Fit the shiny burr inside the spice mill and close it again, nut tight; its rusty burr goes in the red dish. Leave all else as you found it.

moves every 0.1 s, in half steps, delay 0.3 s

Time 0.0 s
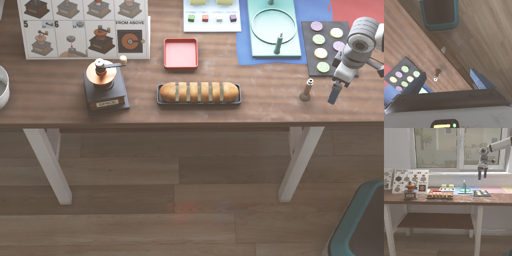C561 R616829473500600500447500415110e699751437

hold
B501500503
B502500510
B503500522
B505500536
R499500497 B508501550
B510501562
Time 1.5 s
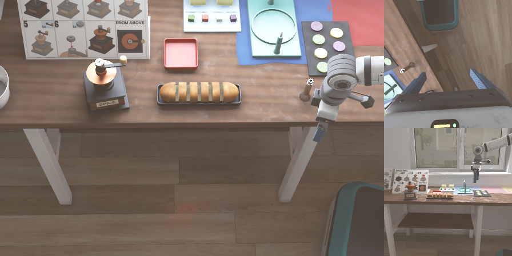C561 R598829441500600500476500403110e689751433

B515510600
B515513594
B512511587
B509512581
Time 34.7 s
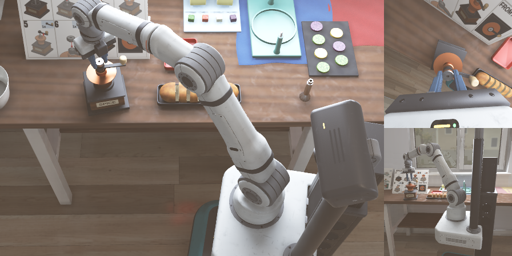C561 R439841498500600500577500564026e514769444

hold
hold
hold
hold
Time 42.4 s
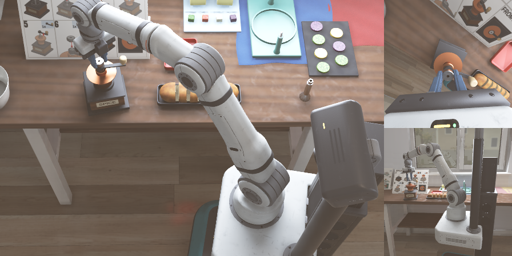C561 R439840498501600500575500566026e513769444

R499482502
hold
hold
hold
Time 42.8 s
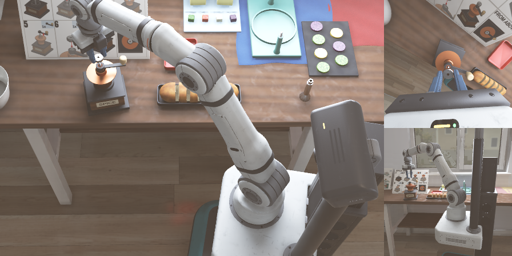C561 R439833498500600500576500565027e514769443

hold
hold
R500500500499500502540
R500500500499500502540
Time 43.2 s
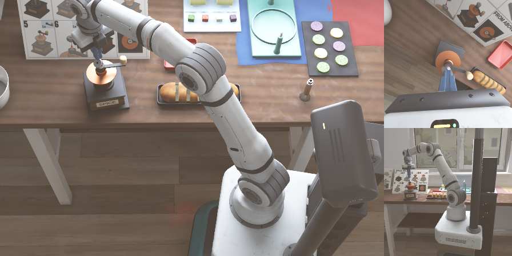C561 R439833498501600500576500565000e514769443

R502500501500500500540
R502500501500500500540
R500500500500500500538
hold
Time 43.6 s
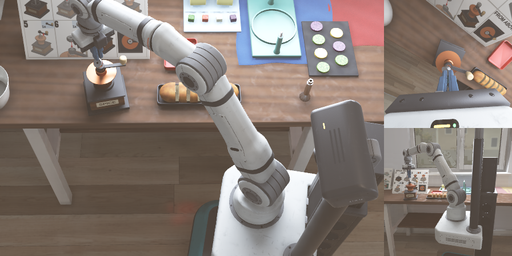C561 R439833498500600499576501565007e514769443

hold
hold
hold
hold
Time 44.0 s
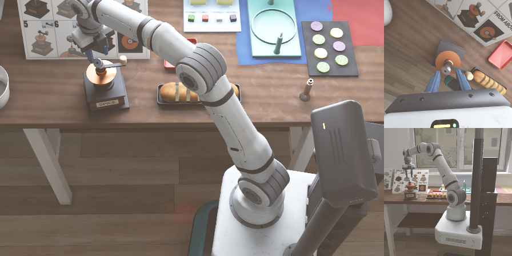C561 R439833498500600499576500565043e514769443

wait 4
R496502498510524507500
R491504496521548512500
R492504494526560515500
R491504496530560512500
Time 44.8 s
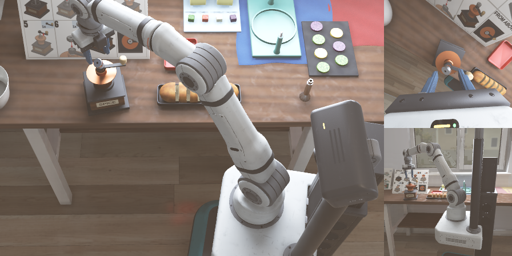C561 R439833498500600500577500564050e514769443

R495506497531560510500
R494504495530560506500
R497504496530560502500
R497504496531562500500
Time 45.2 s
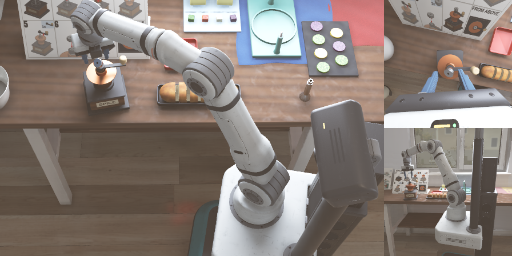C561 R438834497494598520596500528050e518764437

R500504496530562497500
R503502495529560494500
R504508497527552491500
R506512501520542490500
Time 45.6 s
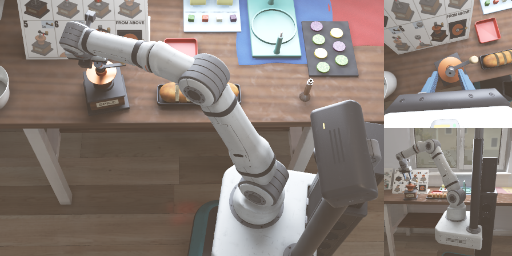C561 R437835496506591541599500484050e516764432

R509522509512526495500
R511526514
R508516511
R503506504500500500460
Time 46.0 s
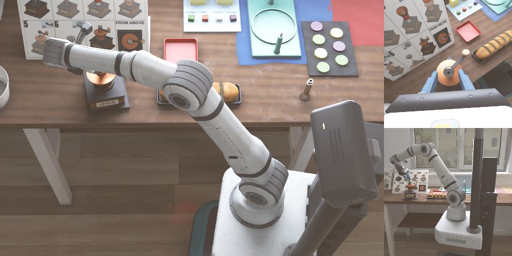C561 R438837496527582550588500452050e507769432

R500502500500500500460
R500500500500500500460
R500500500498500499462
hold
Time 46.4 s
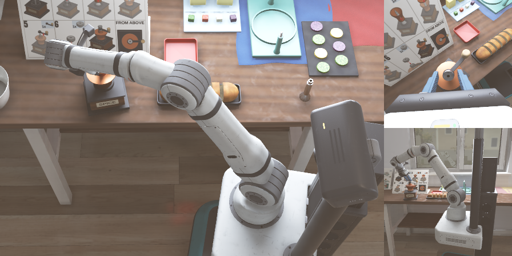C561 R439840498528582550587501450042e506770433

R500500500
hold
hold
R499490497496500505500
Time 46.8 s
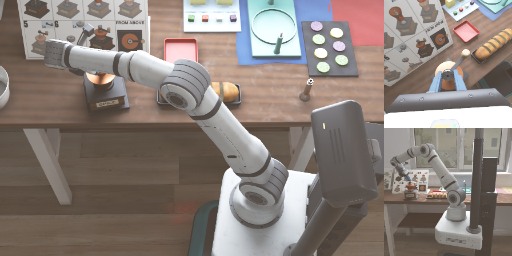C561 R439840498529582550587500450026e505770433

R495480496489500508500
R498478495479500512500
R499486497470500516500
R499488497466500519500
R499486497465500521500
R497486496466500519500
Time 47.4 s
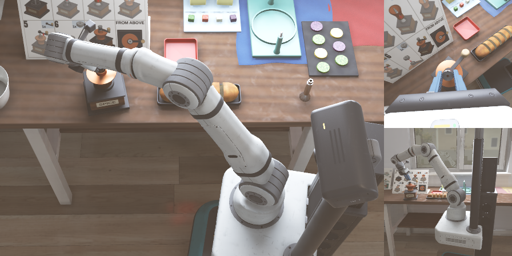C561 R439838497525587543587500450026e507769434

R499488497466500519500
R497488496466500519500
R499486497468500520500
R498490499479500512500
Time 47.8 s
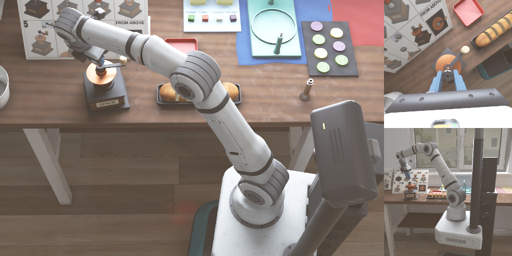C561 R438835496512597521587500450026e511768438

hold
R499500497
hold
hold
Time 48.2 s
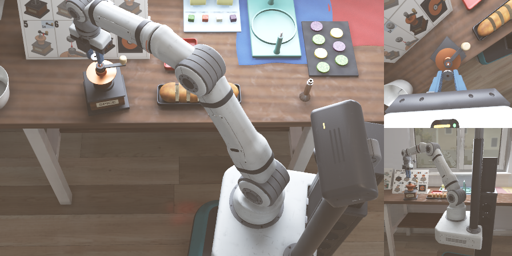C561 R438833496500600500587500450026e514768442

hold
R527504482500528500500
R553512464500556500500
R577520455502580501500
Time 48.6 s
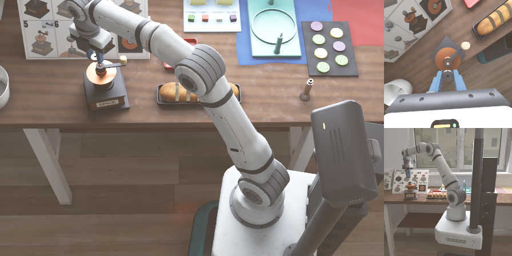C561 R438833495500600500587500450026e514769442

R583532463500594500500
R583546471500600500500
R581556480500602500500
R575566488501602498500
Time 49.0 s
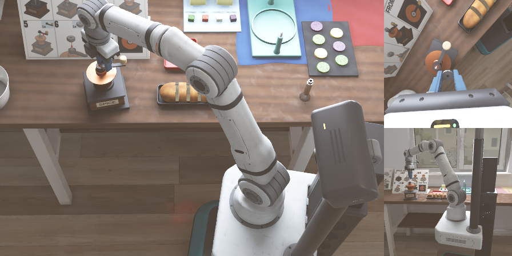C561 R447835490499600500565501424026e522762437

R567576495498602499500
R555584500498592499500
R547590503500576500500
R538596503501544498500
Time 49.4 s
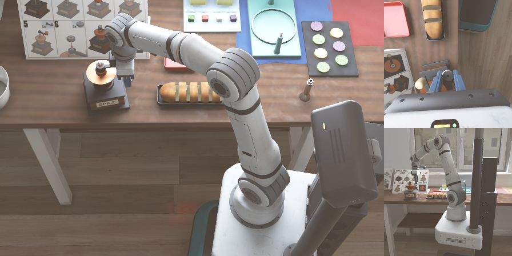C561 R463847485499600501499501400026e533757431

R531600504
R520598505500502500500
R512592503
R504568500
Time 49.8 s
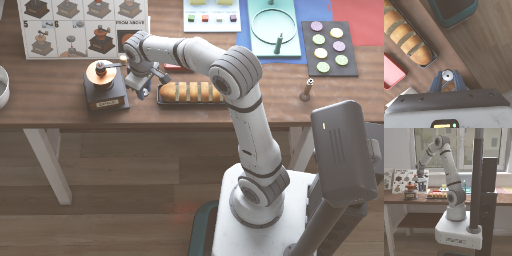C561 R474865486500600500449500414026e533757434

R502544501
R500518500
hold
hold
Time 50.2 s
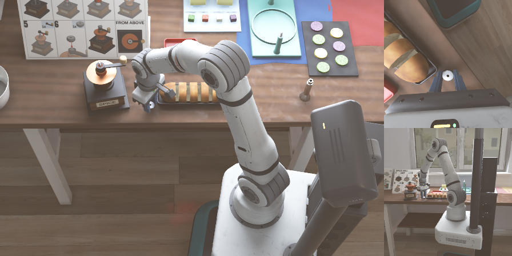C561 R476884486500600500448500415026e527762440

R500504500500500500522
hold
hold
hold
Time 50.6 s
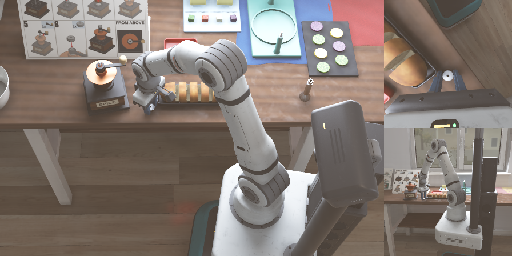C561 R476886486500600500448500415026e526762441

hold
hold
hold
hold
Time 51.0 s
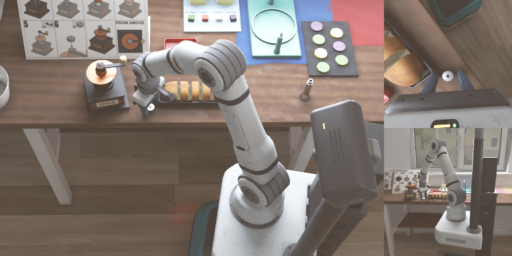C561 R476886486500600500448500415048e525763442

R500462500
R497424501
R489396504
R481392506500506500500
R471396508500530500500
R466404510500558500503
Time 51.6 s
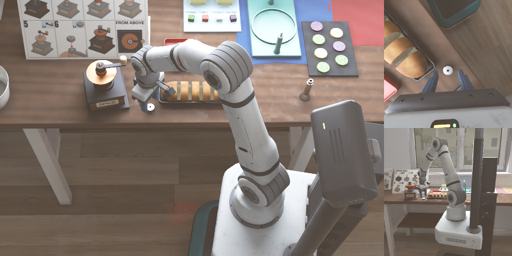C561 R476876486500600501448500415048e529760438

R463418513498586499500
R460426514498602499500
R455432514500610500495
R451436514500612500500
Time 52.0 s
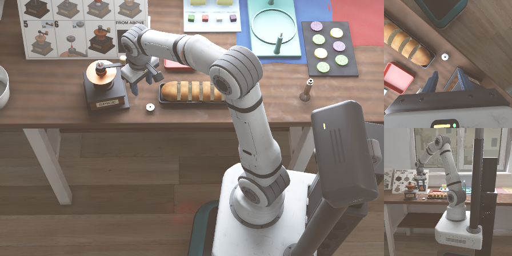C561 R470856488500600501426500432048e534757433

R447442517500612500500
R444446519500612500500
R437452520500612500500
R432462520500614500500
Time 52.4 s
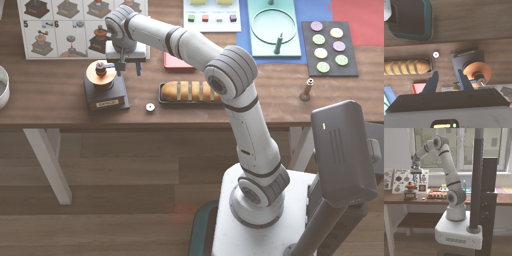C561 R461842491500600500400500504046e531758434

R431486522500614500500
R434510521500606500500
R454530513500580500500
R477536506502548501500
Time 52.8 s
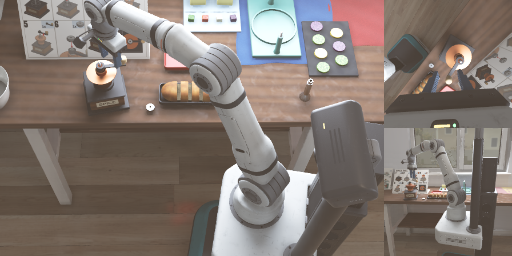C561 R448832495500600500433500574046e522763439

R495524502502522501500
hold
hold
hold
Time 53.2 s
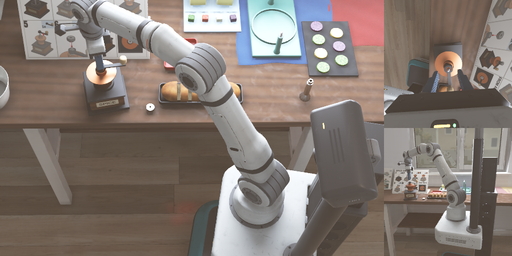C561 R440838498500600500477500597046e514769443

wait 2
R502516501500500504500
R502532501497498510500
R502536501497498510500
R499530502498500508500
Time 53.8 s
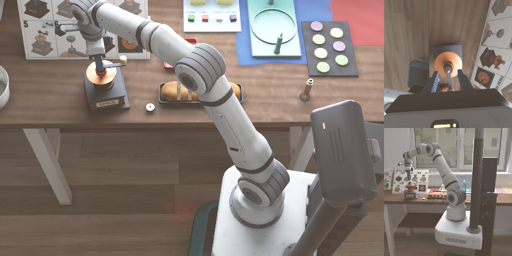C561 R440838498500600500478500598046e514769443

R498516499
R500506500499500502500
hold
hold
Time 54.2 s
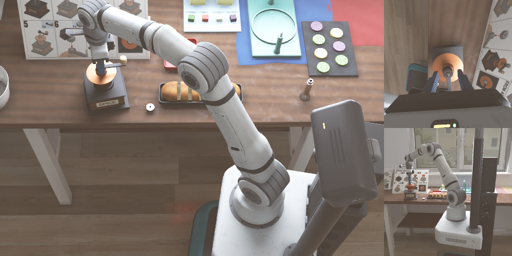C561 R440845498494600499477500597046e515768444

R500500500500500500460
R500500500500500500460
R502500501500500500460
R502498501500500500465
hold
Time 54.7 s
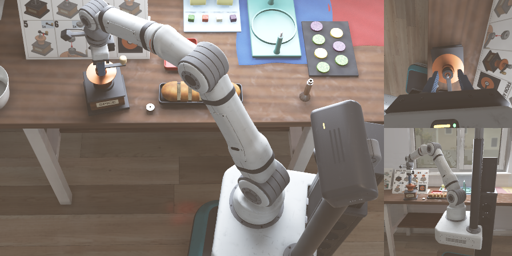C561 R440846498494600498477500597044e516768444

hold
R500500500
hold
hold
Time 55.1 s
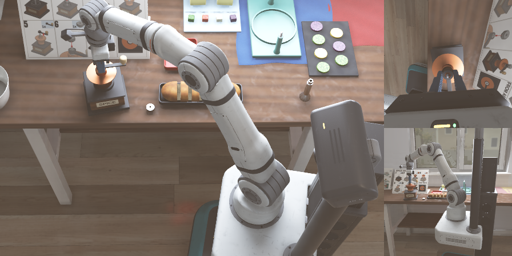C561 R440846498494600498477500597026e516768444

R500492500502500492500
R500484500504500487500
R500472500503500488500
R503462499
R502458501
R500464500
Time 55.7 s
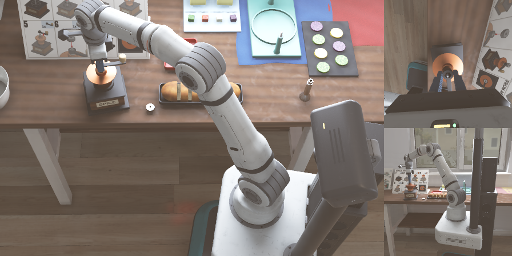C561 R439844498499600500477500597026e514769444

R500478500
hold
hold
hold
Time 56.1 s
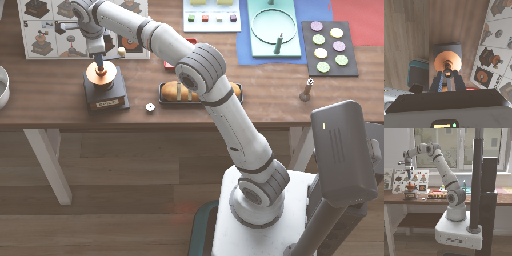C561 R440836498500600500477500597026e514769443

hold
R524492514
R549490528500498500500
R574508540
R579532543500494500500
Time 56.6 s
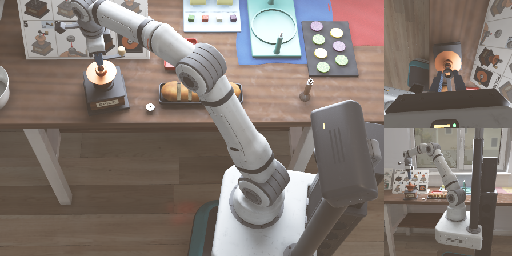C561 R440836498500600500477500597026e514769443

R567544537500462500500
R549536528500426500500
R535532519500404500500
R531530518500396500500
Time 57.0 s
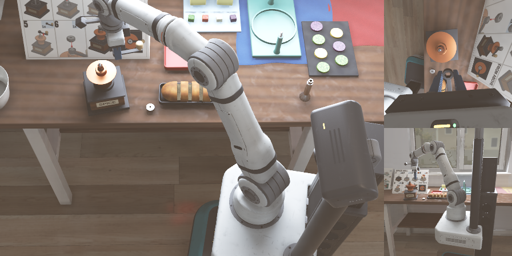C561 R454839506500600500473500596026e521765444

R529530514500392500500
R527530513500392500500
R525532512500392500500
R524532514500392500500
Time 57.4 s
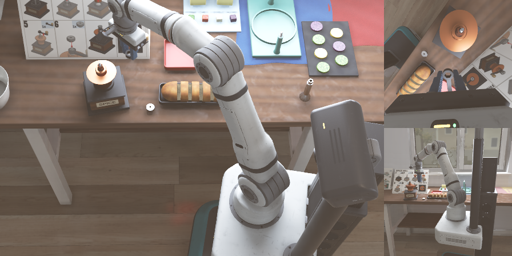C561 R462846510500600500418500558026e525765446

R524534514500392500500
R522534513500394500500
R522536511502394501500
R520536510502392501500
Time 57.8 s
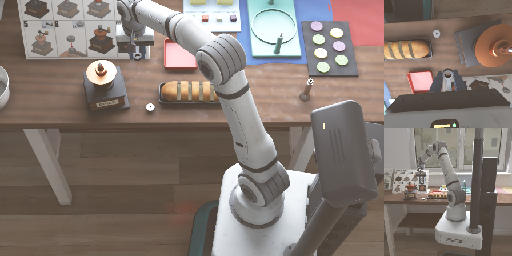C561 R467853513500600500401500484026e526765448

R520538510500392500500
R517538511500392500500
R515538510500392500500
R513538509500392500500
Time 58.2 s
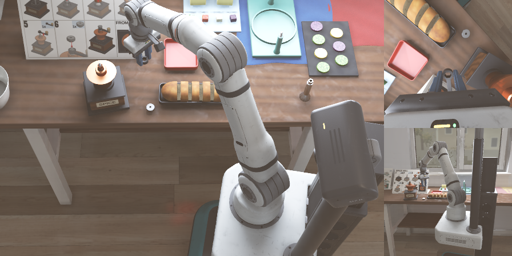C561 R471860516500600500439500420026e527766450

R513542506500392500500
R511542505502392501500
R509540504502392501500
R507542504500392500500
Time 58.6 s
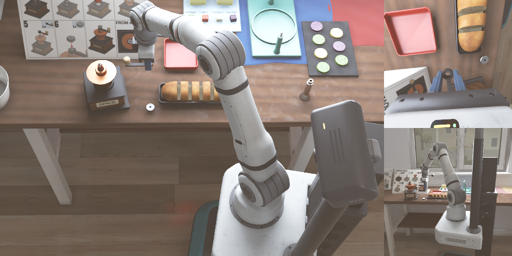C561 R474869518500600500512500401026e526767453

R505544503500394500500
R504544502499404502500
R503542499500438500500
R502536501500474500500
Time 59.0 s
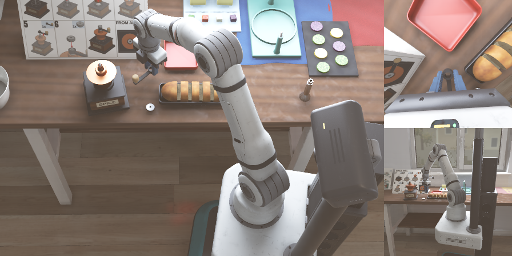C561 R476878518500600500577500437026e525770456

R500520500
hold
R500500500500500500500
hold
